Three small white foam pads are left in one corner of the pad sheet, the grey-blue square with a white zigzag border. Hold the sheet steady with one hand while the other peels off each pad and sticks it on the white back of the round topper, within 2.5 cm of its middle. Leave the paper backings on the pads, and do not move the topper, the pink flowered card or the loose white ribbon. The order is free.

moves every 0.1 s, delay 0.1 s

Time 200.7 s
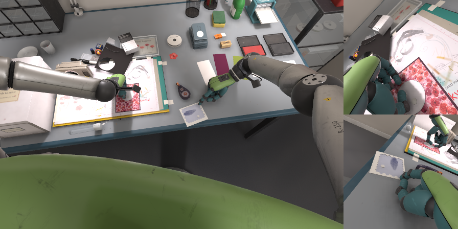C566 R539674340486594468402482491000t532578594i529610621m506540564r490538559l478537555e574584296 L441671352500600503504503400005t518467606i518439608m506456574r490460566l478461559e377570307

hold
L500501500t500501502
hold
hold
hold
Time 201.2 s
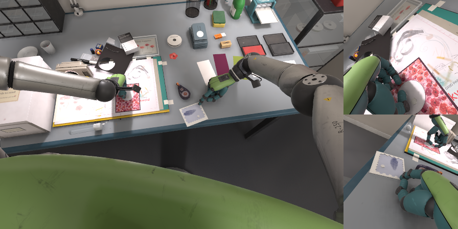C566 R539674340486594468402482491000t532578594i529610621m506540564r490538559l478537555e574584296 L441671352500600503504503400005t517467607i518439608m506456574r490460566l478461559e377570307

hold
hold
hold
Lt500501501
hold
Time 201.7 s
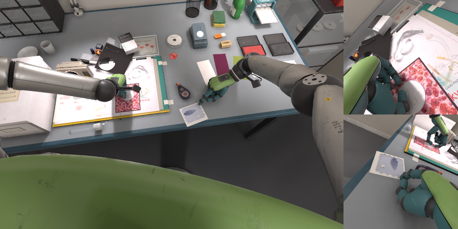C566 R539674340486594468402482491000t532578594i529610621m506540564r490538559l478537555e574584296 L441671352500600503504503400005t517467607i518439608m506456574r490460566l478461559e377570307

L500500500
hold
hold
L500499500
Ri498491502 L500496500t500502500
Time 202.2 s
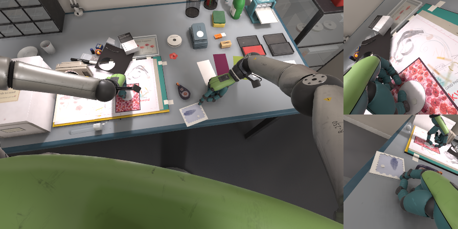C566 R539674340486594468402482491000t532578594i529610621m506540564r490538559l478537555e574584296 L441671352500600503504503400005t517467607i518439608m506456574r490460566l478461559e377570307

L500491500t500501500
L501485500t500500499
L507481498500502500500t500499499
Ri497492503 L517478495500506500500
L529481490500508500500e506495509
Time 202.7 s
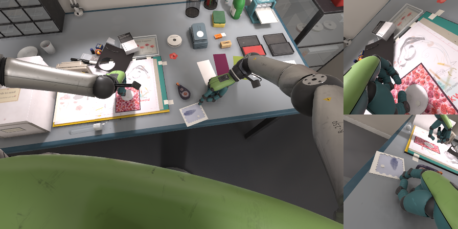C566 R539674340486594468402483491000t532578594i529609621m506540564r490538559l478537555e574584296 L443663351500600503502503400005t517468606i518439608m506456574r490460566l478461559e376567306

Ri497491503 L540486486500510500500e515500515
Ri497491503 L543494484499512501500e519505517
L539499485499513500500e519507515
Ri497492503 L541502484500514500500e522508516
L545502483500514500500e527510518
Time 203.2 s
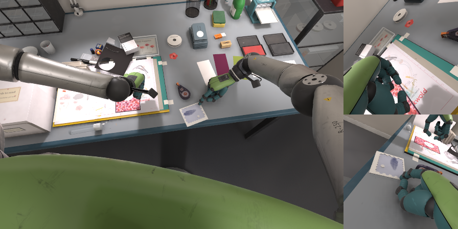C566 R539674340486594468402483491000t532578594i529610621m506540564r490538559l478537555e574584296 L464659343500600503480503402005t517468606i518439608m506456574r490460566l478461559e383568313

L548503483500513500500e531512518
L548503482500513500500e533512518
L547503482500513500500e534511516
L548503482499513500500e536510515
L545503483499512500500e535508513
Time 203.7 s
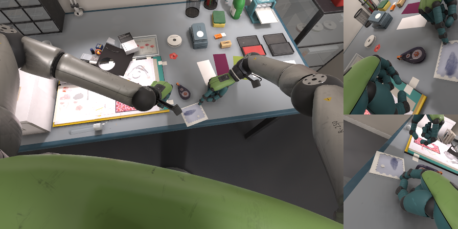C566 R539674340486594468402483491000t532578594i529610621m506540564r490538559l478537555e574584296 L490660333500600503456503410005t517468606i518439608m506456574r490460566l478461559e400574322

L542503484500513499500e533507511
L540504486500512499500e533507508
L540506486500509500500e535509506
L537508488500506500500e534511504
L531509491e530511501
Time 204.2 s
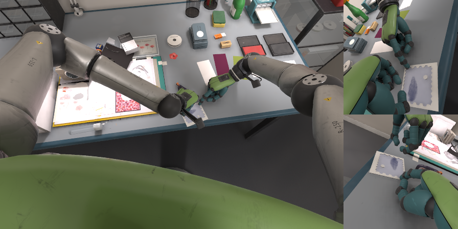C566 R539674340486594468402483491000t532578594i529610621m506540564r490538559l478537555e574584296 L513663324501600502438502421005t517468606i518439608m506456574r490460566l478461559e420578328

L523508495500501500500
L516506496500501500500
L508504498
hold
L501500500
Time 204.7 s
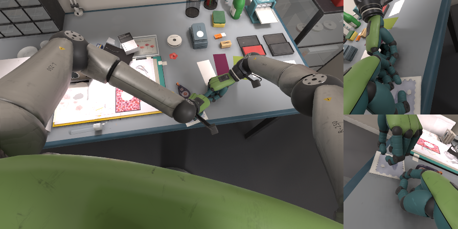C566 R539674340486594468402483491000t532578594i529610621m506540564r490538559l478537555e574584296 L523666322501600502437502423005t517468606i518439608m506456574r490460566l478461559e431583328

hold
hold
hold
hold
hold
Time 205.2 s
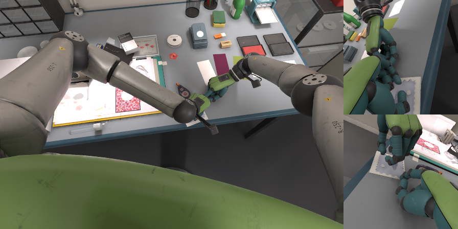C566 R539674340486594468402483491000t532578594i529610621m506540564r490538559l478537555e574584296 L523666321501600502437502423005t517468606i518439608m506456574r490460566l478461559e432583328

hold
L499507500500500499500
L499513499500499499500
L499515499
L500512499
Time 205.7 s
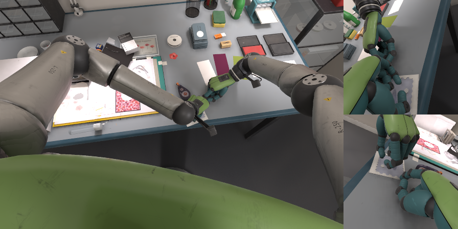C566 R539674340486594468402483491000t532578594i529610621m506540564r490538559l478537555e574584296 L522670321502600502437503422005t517468606i518439608m506456574r490460566l478461559e431585327

L500509500
L500506500
L501503500e503499501
hold
L500500501
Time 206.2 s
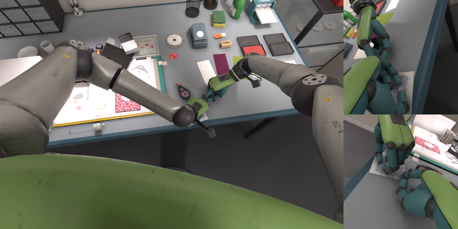C566 R539674340486594468402483491000t532578594i529610621m506540564r490538559l478537555e574584296 L523673321502600502437503422005t517468606i518439608m506456574r490460566l478461559e432588325

hold
hold
hold
hold
Ri496491503
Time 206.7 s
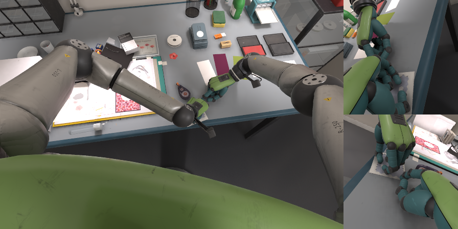C566 R539674340486594468402483491000t532578594i529610621m506540564r490538559l478537555e574584296 L523673321502600502437503422005t517468606i518439608m506456574r490460566l478461559e432587326

hold
hold
hold
L500500501
Ri497492503
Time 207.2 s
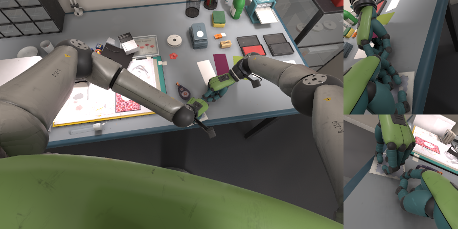C566 R539674340486594468402482491000t532578594i528610621m506540564r490538559l478537555e574584296 L522673321502600502437503422005t517468606i518439608m506456574r490460566l478461559e432587326

L500500501
L500501501
hold
L500501500
hold
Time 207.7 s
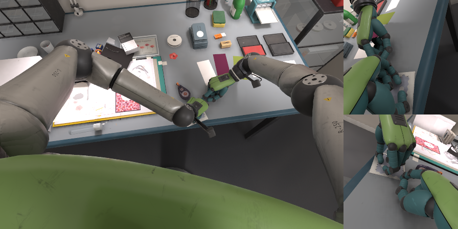C566 R539674340486594468402482491000t532578594i528610622m506540564r490538559l478537555e574584296 L522673321502600502437503422005t517468606i518439608m506456574r490460566l478461559e432587326

L500501500
Ri498491503
L500500500
hold
hold
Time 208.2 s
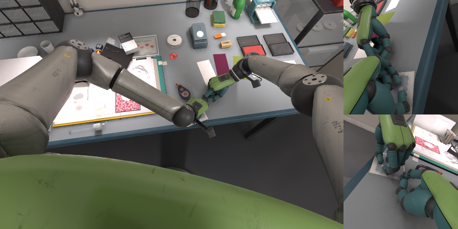C566 R539674340486594468402482491000t532578594i529610622m506540564r490538559l478537555e574584296 L522673321502600502437503422005t517467606i518439608m506456574r490460566l478461559e432587325

hold
hold
Ri497491502
hold
Ri497492502
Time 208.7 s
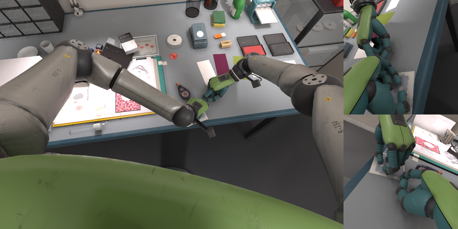C566 R539674340486594468402482491000t532578594i529609621m506540564r490538559l478537555e574584296 L522673321502600502437503422005t517467606i518439608m506456574r490460566l478461559e432587325

hold
Ri497491503
hold
hold
L500501501
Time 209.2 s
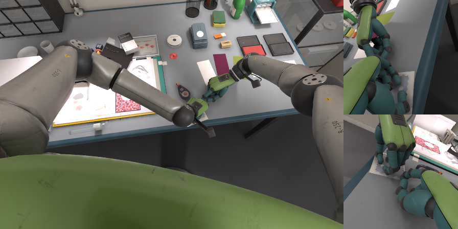C566 R539674340486594468402483491000t532578594i529609621m506540564r490538559l478537555e574584296 L522673321502600502437503422005t517467606i518439608m506456574r490460566l478461559e432587325

hold
hold
Lt500496500i501505500
hold
Lt500496500i501505500
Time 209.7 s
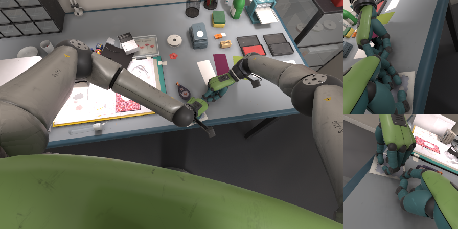C566 R539674340486594468402483491000t532578594i529609621m506540564r490538559l478537555e574584296 L522674322502600502437503422002t517466606i518441608m506456574r490460566l478461559e432587325

Li500505500
Lt500502500i500501500
Ri497491504 L500500500t500501499i500501499m500500498r500500499l501500499
Lr500500498
Ri497491503 Lt500499499i500502499m500500497r500500498l500499498
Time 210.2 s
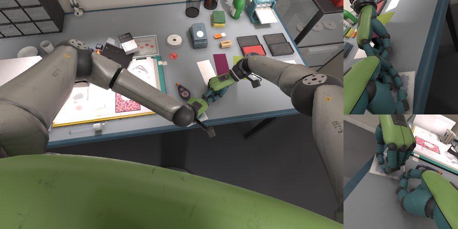C566 R539674340486594468402483491000t532578594i529610622m506540564r490538559l478537555e574584296 L522673322502600502437503422000t517465606i519445608m506456573r490460565l479461559e432587326

Ri497493503 Lr500500498
hold
Ri497493502 Lm500500499
Ri496489503 Ll501500499
Ri496490503
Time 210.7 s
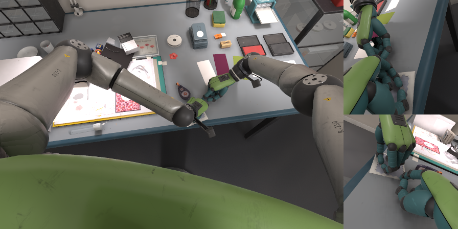C566 R539674340486594468402482491000t532578594i529610622m506540564r490538559l478537555e574584296 L522673322502600502437503422000t517465606i519445608m506456571r490460563l478460557e432587326

Ri497493502
Ri497493502
hold
Ri497492502
hold
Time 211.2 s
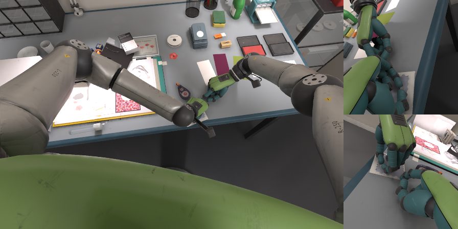C566 R539674340486594468402482491000t532578594i529610621m506540564r490538559l478537555e574584296 L522673322502600502437503422000t517465606i519445608m506456571r490460563l479460556e432587326

hold
hold
hold
Ri497492503 L500499500
hold
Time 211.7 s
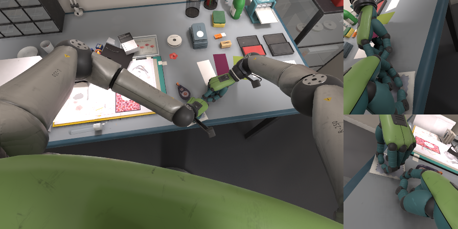C566 R539674340486594468402483491000t532578594i529610621m506540564r490538559l478537555e574584296 L522673321502600502437503422000t517465606i519445608m506456571r490460563l479460556e432587326

L500498501
L500497501
L500496500
hold
L500499500
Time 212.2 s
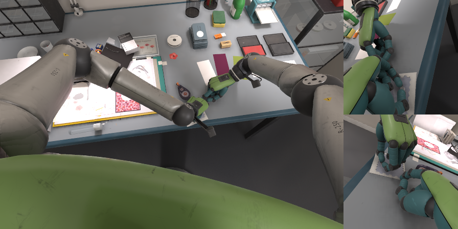C566 R539674340486594468402483491000t532578594i529610621m506540564r490538559l478537555e574584296 L522672322502600502437503422000t517465606i519445608m506456571r490460563l479460556e432587326

hold
hold
Ri498492503
hold
hold
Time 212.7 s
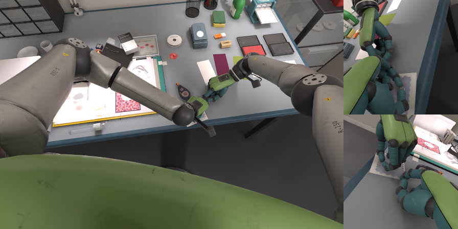C566 R539674340486594468402483491000t532578594i529610621m506540564r490538559l478537555e574584296 L522672322502600502437503422000t517465606i519445608m506456571r490460563l479460556e432587326

hold
hold
hold
hold
hold
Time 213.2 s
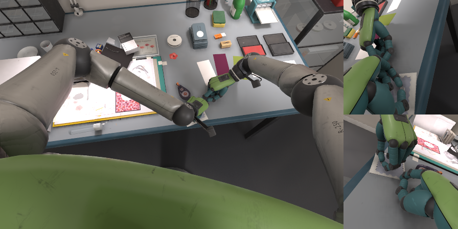C566 R539674340486594468402483491000t532578594i529610621m506540564r490538559l478537555e574584296 L522672322502600502437503422000t517465606i519445608m506456571r490460563l479460556e432587326

Ri497491503
hold
hold
hold
hold
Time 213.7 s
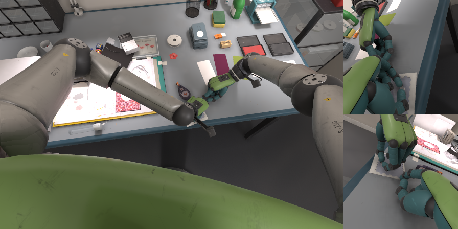C566 R539674340486594468402482491000t532578594i529610621m506540564r490538559l478537555e574584296 L522672322502600502437503422000t517465606i519445608m506456571r490460563l479460556e432587326

L500495500
L498489501
R500503500 L490485504500501500500t500499500
R500502500 L480484508500502500500e479482505
R501500499i497492502 L468486513499503500500e467477504
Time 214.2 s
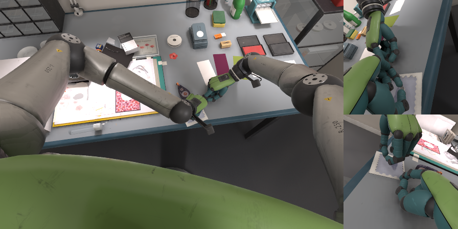C566 R539674340486594468402483491000t532578594i529609622m506540564r490538559l478537555e574584296 L519667323502600502436503423000t517465606i519445608m506456571r490460563l479460556e429584327

R501499500i497493502e508497499 L459489515499504501500e458477500
R501497500e508498498 L454493517499505501500e454477495
R500495500i499496501e508496499 L453497517499506501500e455477492
R500492501e509494499 L454499517499506500500i500501500l500500501e458478489
R500490500i501503499 L453500517500506500500e460478487
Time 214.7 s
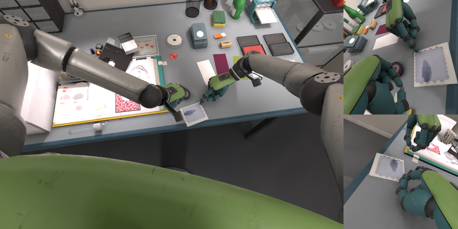C566 R539672340488594468402484491000t532578594i526603623m506540564r490538559l478537555e577582296 L496662331501600501430501429000t517466606i519445608m506456571r490460563l479460556e407572326

R501486500i502506498 L453500516500506501500
R504481499i502506498 L453500516499506501500t500498499m500500501
R510474497 L453500517499506501500
R516470493 L454501517499505501500e472484482
R522470491 L454503517499504500500i500502499e476486483
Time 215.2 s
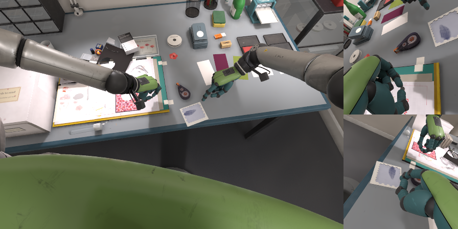C566 R542661339488594468402485491000t532578594i528609621m506540564r490538559l478537555e586574295 L470662341500600500422500437000t517465606i519445608m506456571r490460563l479460557e387560317

R525473490 L455506517500504500500
R523478491 L462508514
R518483492 L471509511
R512489494 L480507507
R508493497 L487505504
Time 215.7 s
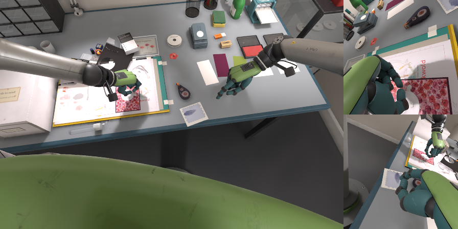C566 R554649334488594469402485491000t532578594i528609621m506540564r490538559l478537555e600562289 L450666348500600500419500441000t517464606i519446607m506456571r490460563l479460557e378555311

R504496498 L494503502t500496501i500503500m500500503r500500503l500501502
L498501501
Lt500496500
R500500500 L500500500t500496500i500501500
Lt500499499m500500499
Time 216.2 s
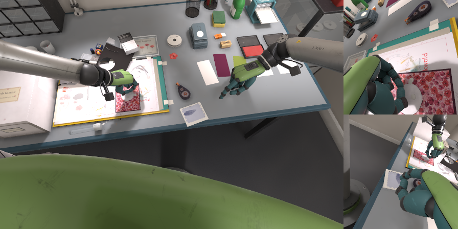C566 R555647333488594468402485491000t532578594i528609621m506540564r490538559l478537555e602560288 L447667349500600500419500441000t517460607i519448608m506457574r490460566l478461559e377555310

Li500502499r500500499l500500499
Lm500500498r500500498
Ll501499498
hold
hold
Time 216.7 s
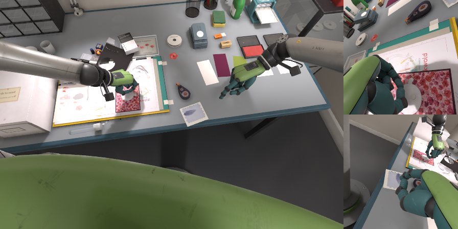C566 R555647333488594468402485491000t532578594i528609621m506540564r490538559l478537555e603560288 L447667349500600500419500441000t517461606i519449608m507456572r490460564l479461558e377555310

L501500500500504500500
L502501499500508500500t501500500i500499500
L503501499500513500500t500503500i499494500m500500501r500500501l500500501
L503501499500516500500t500506500i499491500m500500502r500500502l500500502
L503501500500518500500i499492500
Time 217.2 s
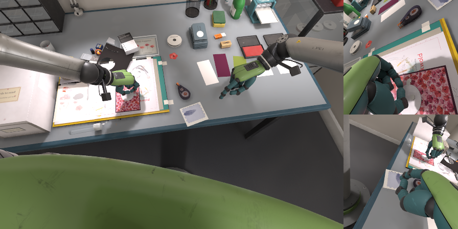C566 R555647333488594468402485491000t532578594i528609621m506540564r490538559l478537555e603560288 L448667349500600500412500453000t517462606i519445608m507457572r490460564l479460558e380553313

L503501499500518500500l500501501e513494511
L502501499500518500500e510498508
L502502498499518501500e510500508
L503502499499518500500e511501508
L503501499500518500500e510502507
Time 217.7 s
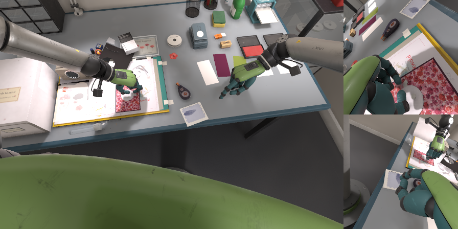C566 R555647333488594468402485491000t532578594i528609621m506540564r490538559l478537555e603560288 L450668348500600500401500486004t517467606i518439608m507456574r490460566l479461559e387550318

L503501499500517500500e508504505
L504501499500517500500e507506504
L503502499500518500500e507507504
L503501499500518500500e507508504
L503501499500518500500e506509503
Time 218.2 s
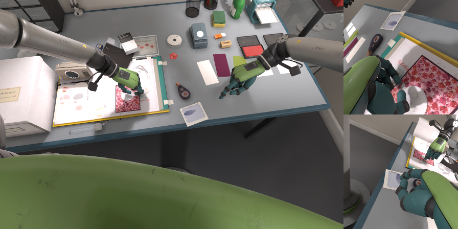C566 R555647333488594468402485491000t532578594i528609621m506540564r490538559l478537555e602560288 L451669348500600500402500520004t517467606i518439608m507456574r490460566l479461559e391553321

L503501499500517500500e506509503
L502502499500514501500e506508503
L502501500500510501500e505505502
L501500500500505500500
hold
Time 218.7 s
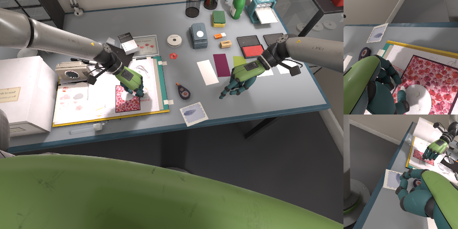C566 R555647333488594468402485491000t532578594i528609621m506540564r490538559l478537555e602560288 L453669347500600500411500545004t517467606i518439608m507456574r490460566l479461559e394557323

hold
hold
hold
hold
hold
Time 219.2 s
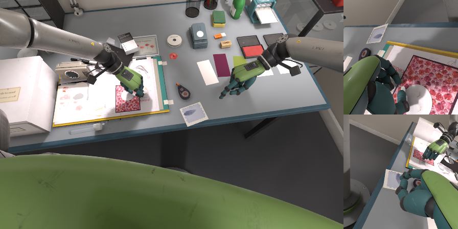C566 R555647333488594468402485491000t532578594i528609621m506540564r490538559l478537555e602561288 L453669347500600500411500545004t517467606i518439608m507456574r490460566l479461559e394557323

hold
hold
hold
hold
hold
